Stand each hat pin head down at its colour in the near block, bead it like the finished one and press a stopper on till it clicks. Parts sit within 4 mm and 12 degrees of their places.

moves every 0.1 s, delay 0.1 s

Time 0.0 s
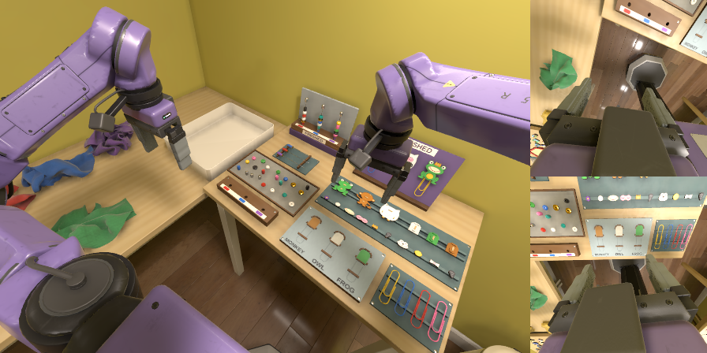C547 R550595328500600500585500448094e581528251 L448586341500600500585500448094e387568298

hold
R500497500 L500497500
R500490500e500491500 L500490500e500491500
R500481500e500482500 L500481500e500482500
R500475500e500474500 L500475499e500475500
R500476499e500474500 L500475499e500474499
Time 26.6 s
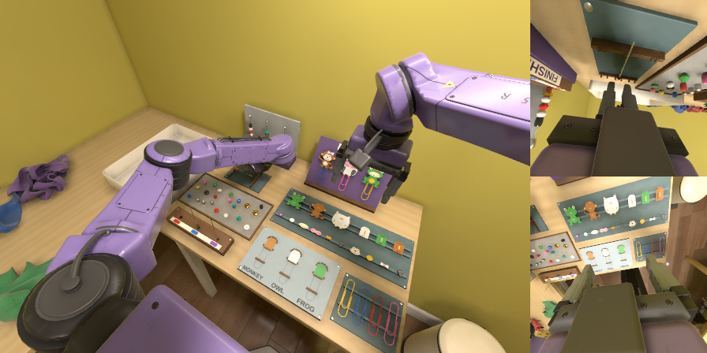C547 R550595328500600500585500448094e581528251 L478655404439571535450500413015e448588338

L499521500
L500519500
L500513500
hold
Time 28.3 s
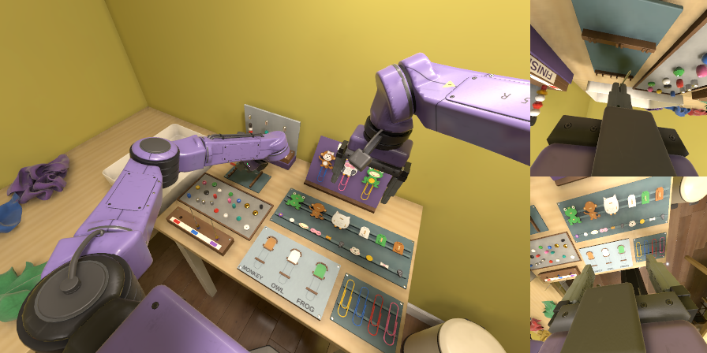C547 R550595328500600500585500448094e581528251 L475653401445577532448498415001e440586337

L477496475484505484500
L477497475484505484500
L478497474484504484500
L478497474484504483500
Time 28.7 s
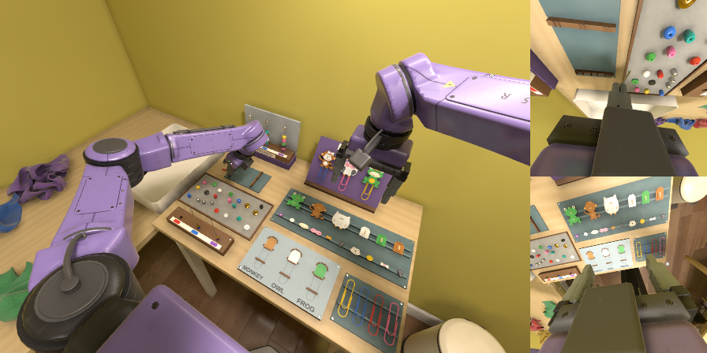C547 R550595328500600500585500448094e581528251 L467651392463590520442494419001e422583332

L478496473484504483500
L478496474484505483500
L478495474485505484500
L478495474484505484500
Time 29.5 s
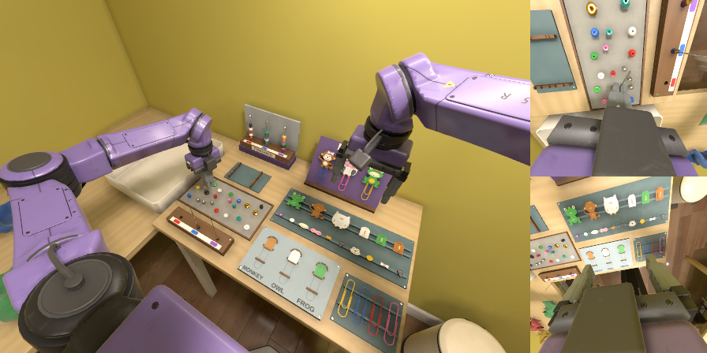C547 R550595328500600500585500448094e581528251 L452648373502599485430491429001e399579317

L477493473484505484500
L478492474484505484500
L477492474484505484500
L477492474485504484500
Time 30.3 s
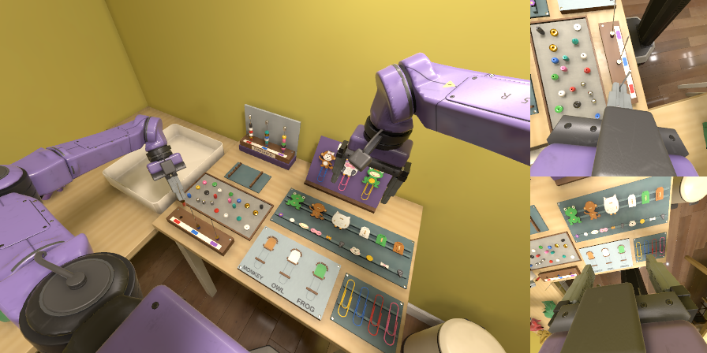C547 R550595328500600500585500448094e581528251 L436643355536579450420498440001e391576306

L492518491494502495500
L497517497
L500511499
hold
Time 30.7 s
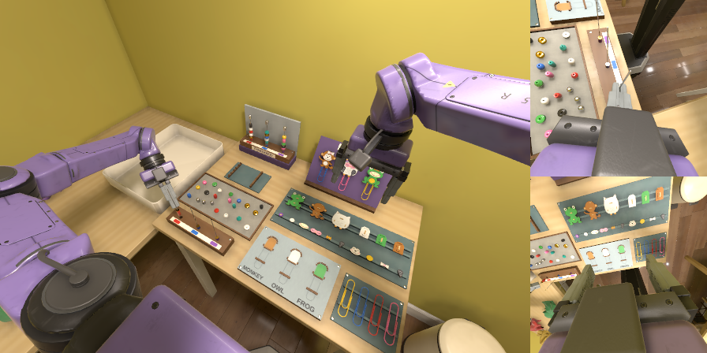C547 R550595328500600500585500448094e581528251 L432647351541571442418500442001e391577307

hold
hold
hold
L500502500
L500504499
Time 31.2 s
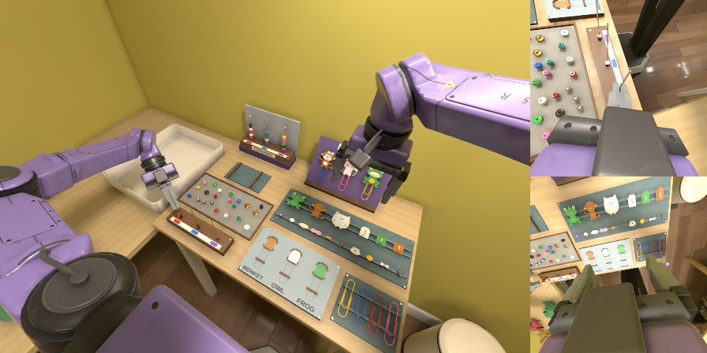C547 R550595328500600500585500448094e581528251 L432648351540571442418500442001e391578307

L500505499
L500505499
L500506500
L501507500
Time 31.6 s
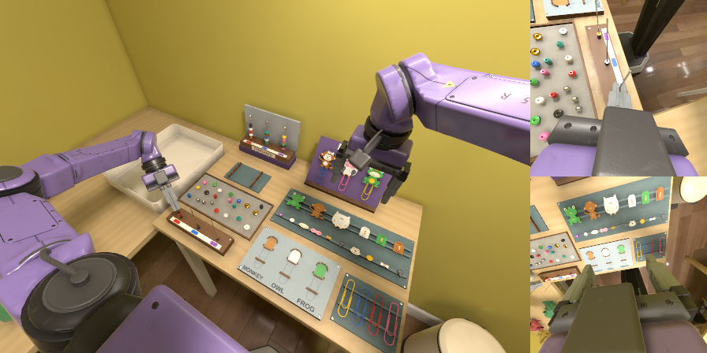C547 R550595328500600500585500448094e581528251 L432650351540571442418500442001e392578308

L501509500
L500510500
L500508500
hold
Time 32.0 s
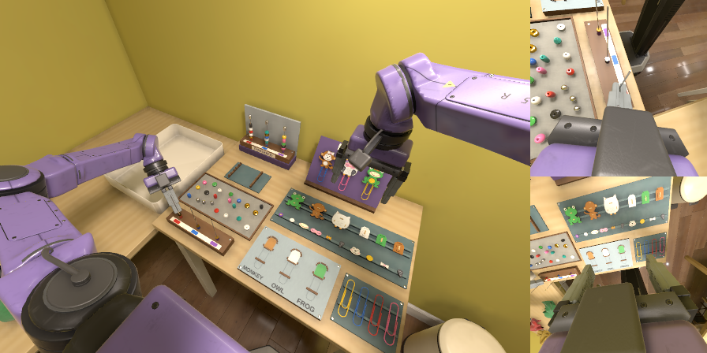C547 R550595328500600500585500448094e581528251 L432653351540571442418500442001e392579308

hold
hold
L500500500500500499515
hold
hold
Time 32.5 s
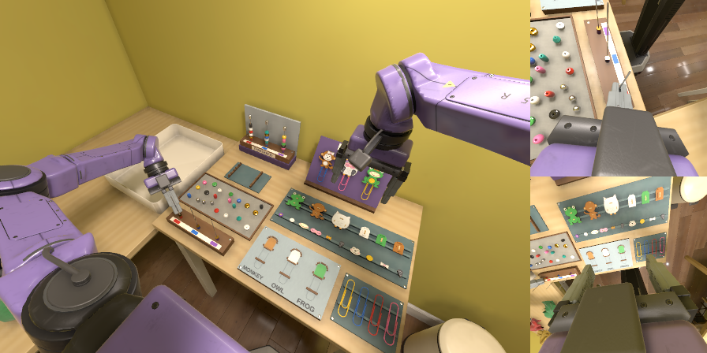C547 R550595328500600500585500448094e581528251 L432654351541571442418500442014e393579309

hold
L496497505
L489494516500500501500
L489493523500497503500
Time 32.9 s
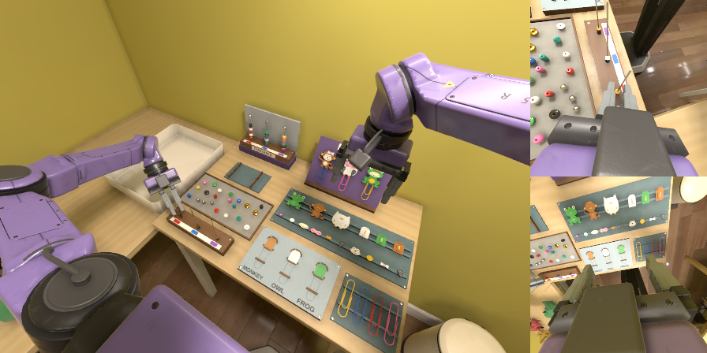C547 R550595328500600500585500448094e581528251 L432654351541570442418500442015e393579309

L497495523500491508500
L509499516500486512509
L517501508500483514500
L521502504500482515500
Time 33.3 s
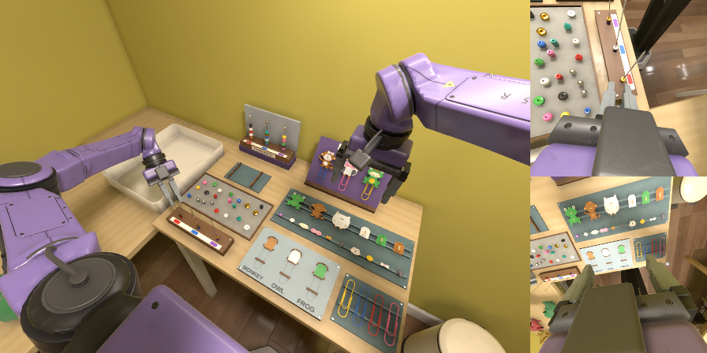C547 R550595328500600500585500448094e581528251 L430652358540573445424494436021e395580312

L522502502500482515500
L522503503500482515500
L521503503499482515500
L521503503499482515500
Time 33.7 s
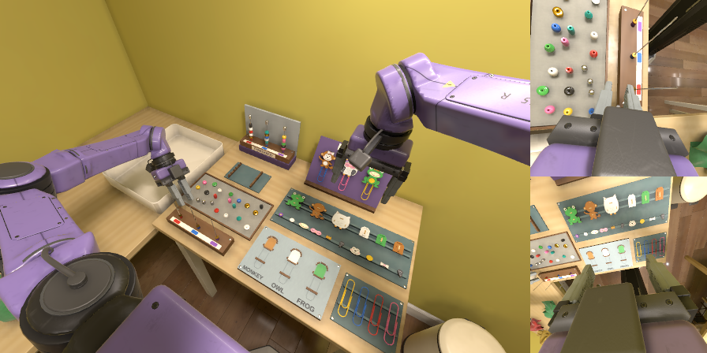C547 R550595328500600500585500448094e581528251 L438653360537581454442481421024e394579311

L521503502500482514500
L521503502500482514500
L521503502500482515500
L521502502499482515500
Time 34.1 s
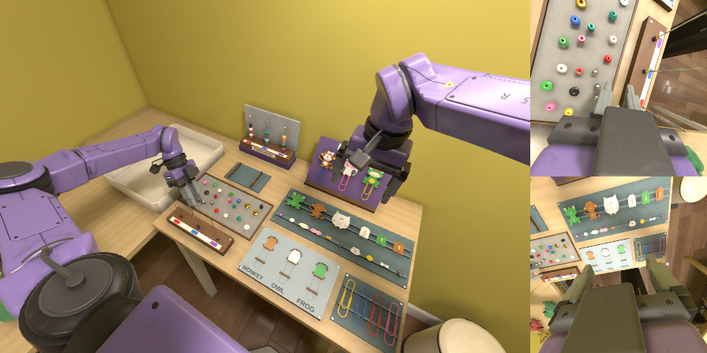C547 R550595328500600500585500448094e581528251 L445654361532586461465472411024e394579311

L521503502499482515500
L520503502500482515500
L520503502500482515500e509506508
L520502501500482515500
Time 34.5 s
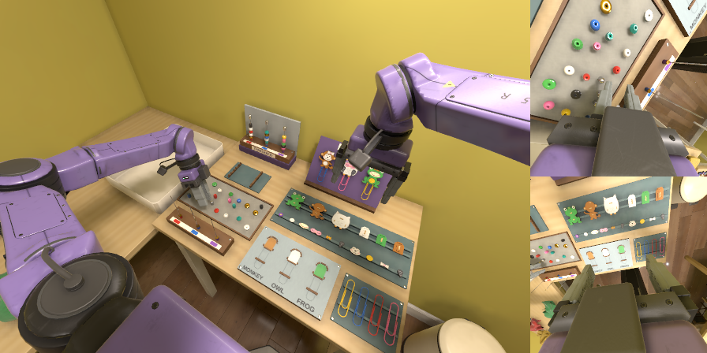C547 R550595328500600500585500448094e581528251 L452655362523591466491467406024e396579314

L520502501499481515500
L521501502499482515500
L521502502500482515500
L520502501500482515500
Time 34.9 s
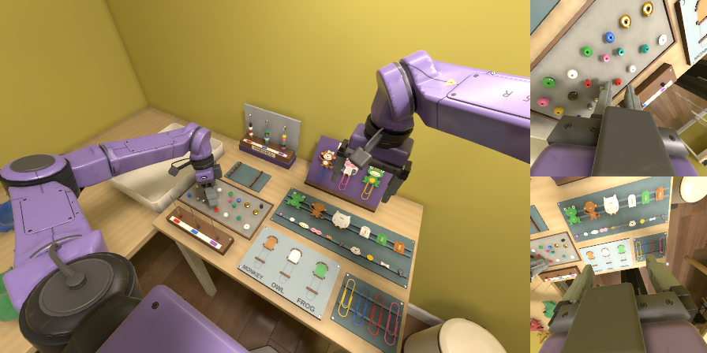C547 R550594328500600500585500448094e581528251 L460655363513594469519467407024e401580318

L520503501500482515500e519509514
L520502501499482514500e521510515
L520502501499482514500e522508515
L520502501500482515500
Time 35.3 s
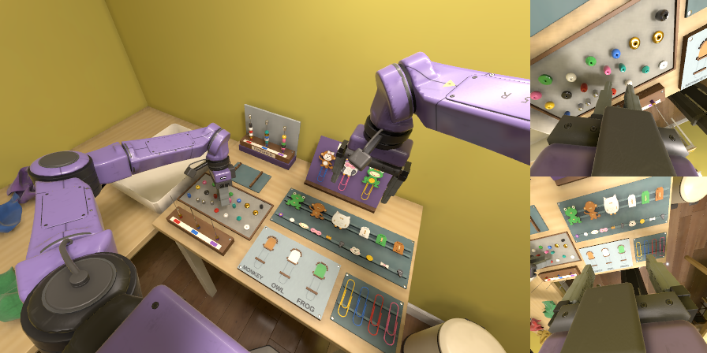C547 R550595328500600500585500448094e581528251 L467657363502595470544472415024e407584323

L520501501500482515500
L520501500500482515500
L520501500500482515500
L520501500499483515500
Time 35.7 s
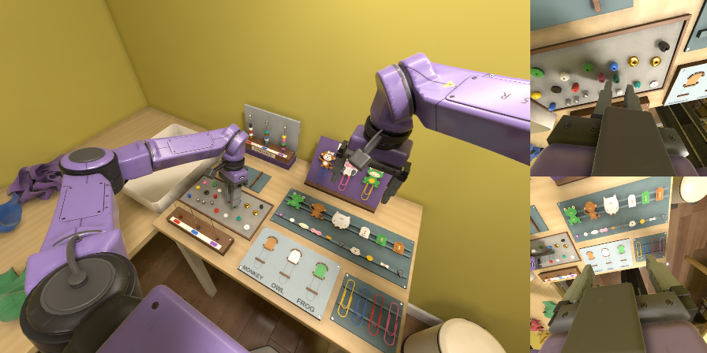C547 R550595328500600500585500448094e581528251 L474657364491595469566482427024e416585329

L521501500499483515500
L518501500500485513500
L515501500500487510500
L509500500500492506500
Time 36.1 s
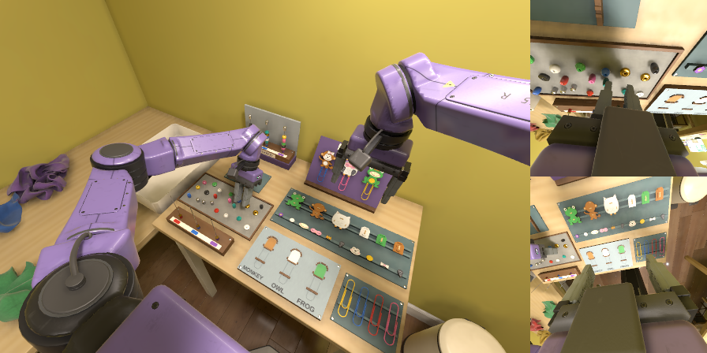C547 R550595328500600500585500448094e581528251 L481658364481592465582495443024e427587333

L505500500500496503500
hold
L500500500
hold
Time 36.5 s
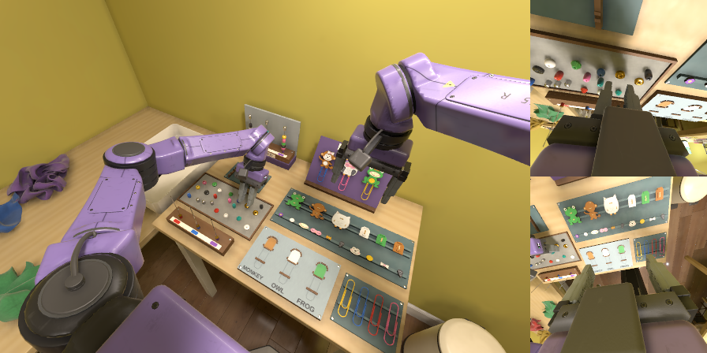C547 R550595328500600500585500448094e581528251 L483658364478591464586500449024e431587335

hold
L500507500
L500513500
L500517499
L500515499
L500510500
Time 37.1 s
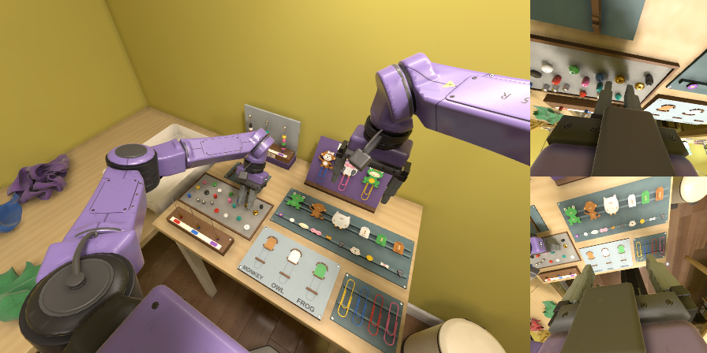C547 R550595328500600500585500448094e581528251 L483662364478591464586500449024e431589335

hold
hold
hold
L500500500500500500490
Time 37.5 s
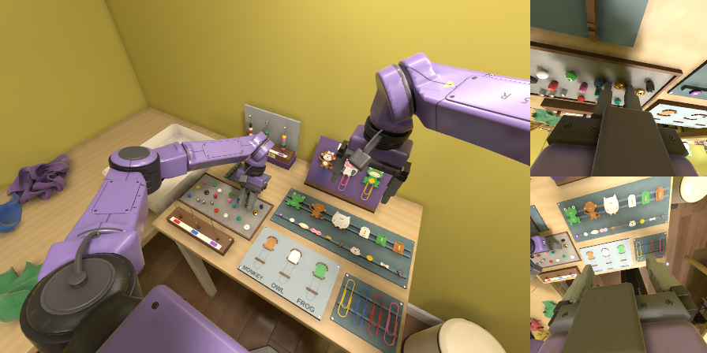C547 R550595328500600500585500448094e581528251 L483664364479591464586500449024e432590335

hold
hold
hold
L498494499500500500496
L494483500
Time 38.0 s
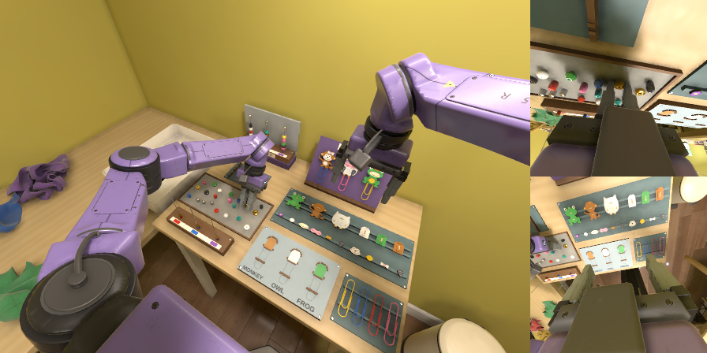C547 R550595328500600500585500448094e581528251 L483664364479591464586500449017e432590335

L489468500
L484455500
L481447500
L478445500
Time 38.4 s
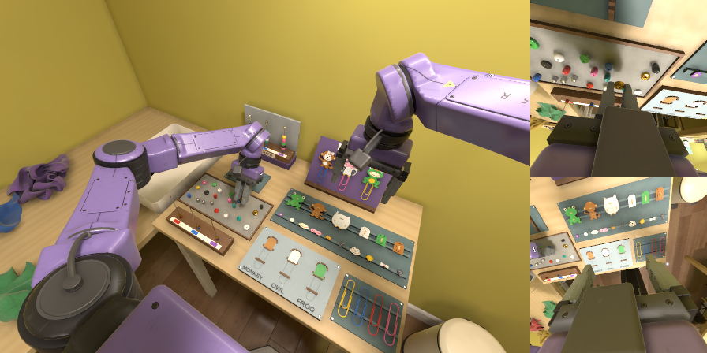C547 R550595328500600500585500448094e581528251 L479653364479591464586500449017e427585334

L474447498
L467452495
L459460492
L452471488
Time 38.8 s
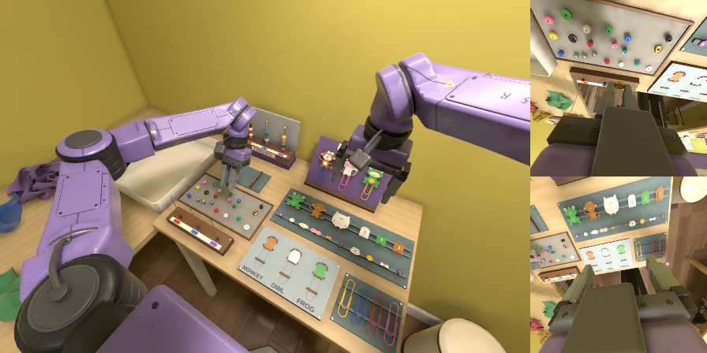C547 R550595328500600500585500448094e581528251 L469635363479591464586500449017e418577331

L447483486
L444493484
L443499483
L444501482
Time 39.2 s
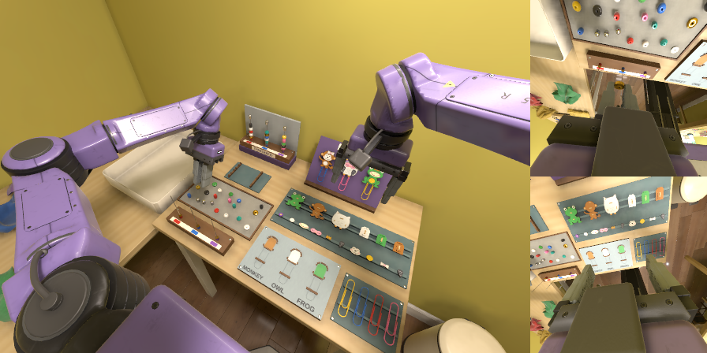C547 R550595328500600500585500448094e581528251 L451629358479591464586500449017e404574321

L450501484
L461502488
L475501492
L488501496
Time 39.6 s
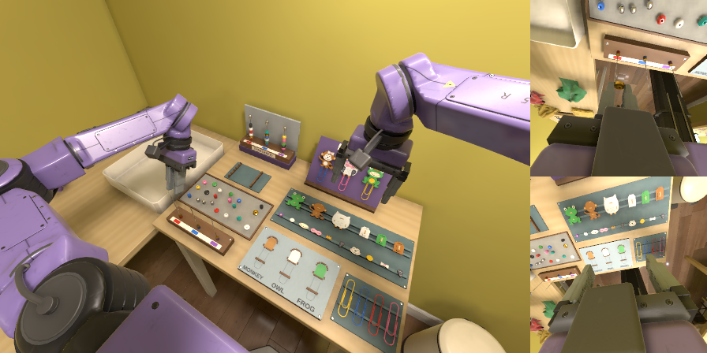C547 R550595328500600500585500448094e582528251 L435629353479591464586500449017e393576309

L496500499
hold
hold
hold
L497500496
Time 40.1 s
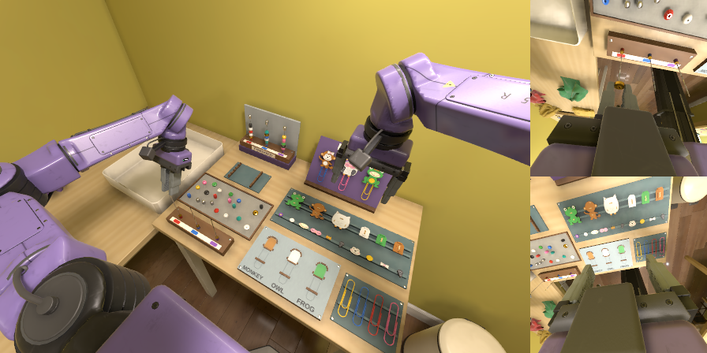C547 R550595328500600500585500448094e581528251 L433629352479591464586500449017e391577307

L496500493
L495501491
L496501493
L497503496
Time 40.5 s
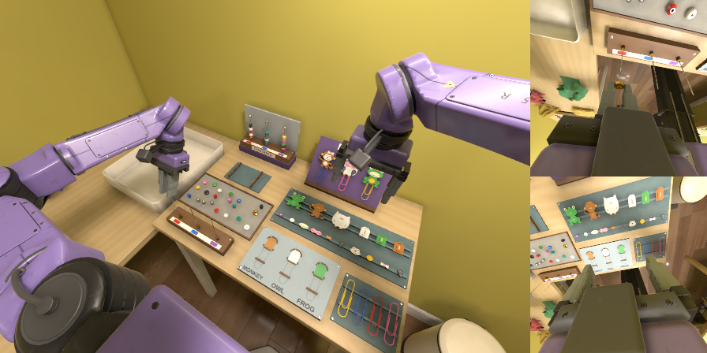C547 R550595328500600500585500448094e581528251 L431629350479591464586500449017e390577305

L499505498
L501508500
L501512500
L500521500
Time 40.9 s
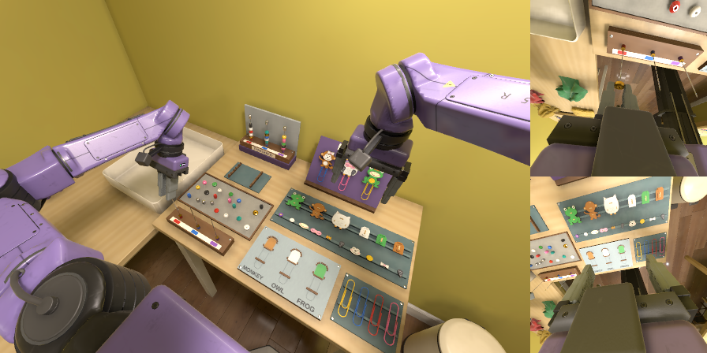C547 R550595328500600500585500448094e581528251 L431631349479591464586500449017e389577304

L500531500
L500544500
L500552500
L500548500
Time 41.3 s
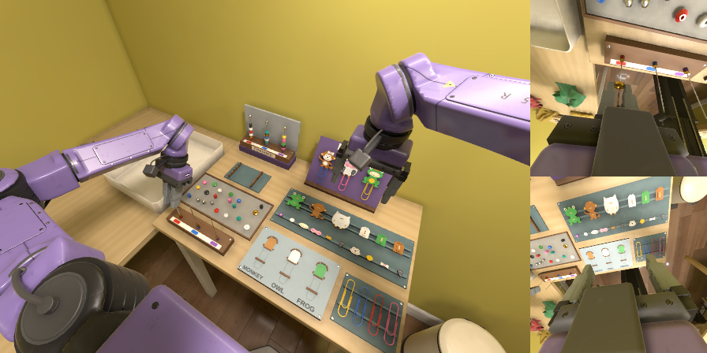C547 R550595328500600500585500448094e581528251 L431643349478590463586500449017e390578306

L500537500
L500520500
L500509499
hold
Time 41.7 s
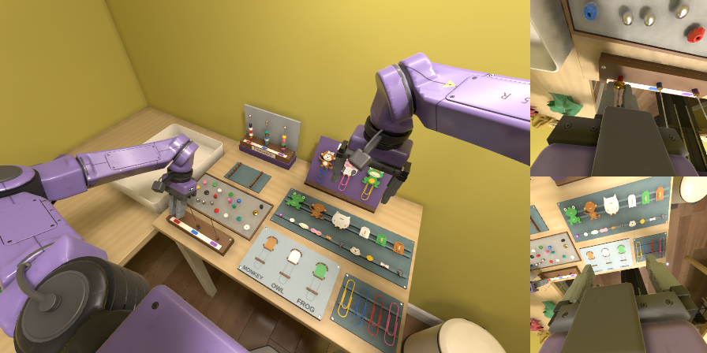C547 R550595328500600500585500448094e581528251 L431656349479591463586500449017e392578308

hold
hold
L500500500500500500510
L500499500500500500508
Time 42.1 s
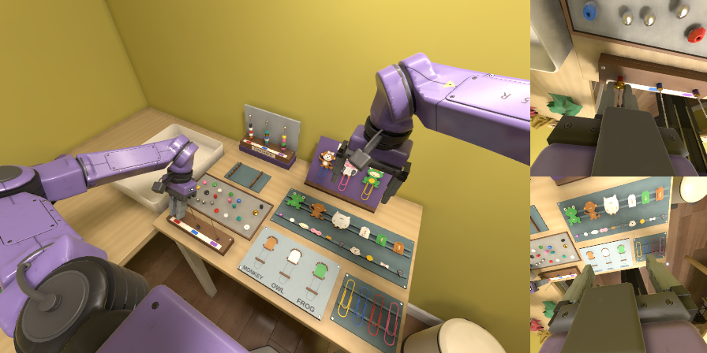C547 R550595328500600500585500448094e581528251 L431656349479591464586500449018e392578308

hold
hold
L501500501
L506498510
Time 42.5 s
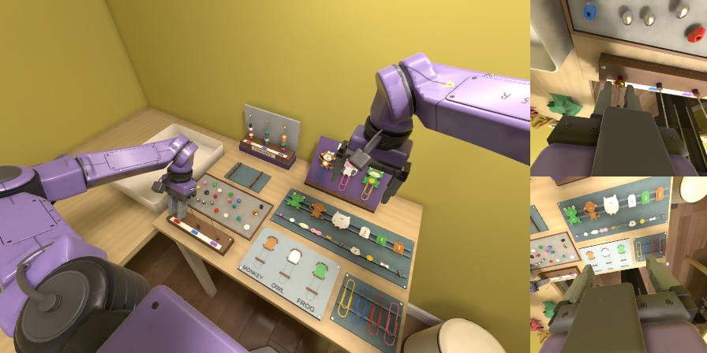C547 R550595328500600500585500448094e581528251 L431656349479591464586500449025e392578308

L514497519
L526497523
Re500500500 L538499519500500500497e526498529
L548502508
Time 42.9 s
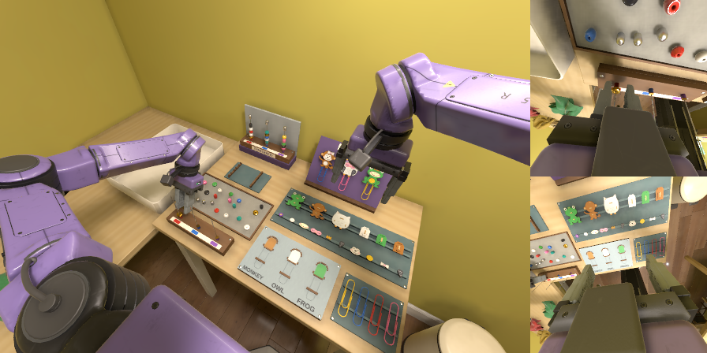C547 R550595328500600500585500448094e581528251 L437655355479591463586500449025e396577313

L554505497
L556506491
L555506489
L546505492
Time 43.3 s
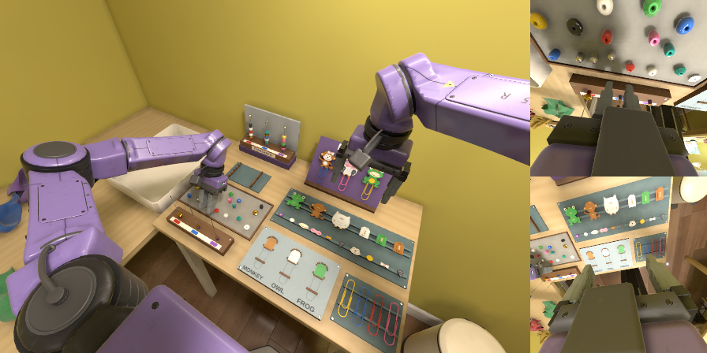C547 R550595328500600500585500448094e581528251 L455657355478590463586500449022e406577323

L533504494
L518502497
L507501498
hold
